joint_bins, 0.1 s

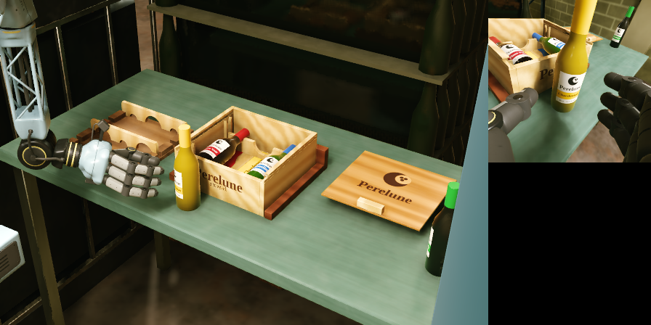R joints -17 46 0 135 72 -73 83, 616 -95 998, 54 -79 -29, -79 -59 14, 89, tips 0 -57 176, 30 55 178, 0 55 178, -30 55 178. Torso joints 587. Base. Camera -517 -1005 1943, 73 42 -54, 49 -87 0

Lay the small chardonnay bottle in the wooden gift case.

128 139 126 125 122 120 145 151 128 128 128 128 128 128 128 128 128 128 128 128 128 128 128 128
